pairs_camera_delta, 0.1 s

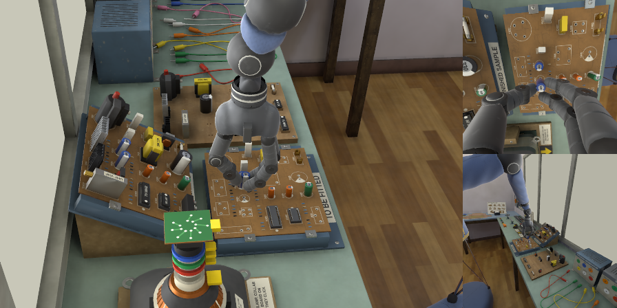R 25 43 1107, -2 77 64, 100 4 -1, 6, tips 0 -16 176, 15 17 178, -15 8 177. Base. Camera 1591, 3 -77 -64

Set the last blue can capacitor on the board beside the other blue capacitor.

position x=+0 y=+13 z=+9 rotation rx=-0.4 ry=-1.1 rz=-0.9 grip=-6 thumb thumb_x=+0 thumb_y=+3 thumb_z=-1 index index_x=+0 index_y=-3 index_z=-1 middle middle_x=+0 middle_y=+0 middle_z=+0 | base forward=+0 left=+0 turn_left=+0.0
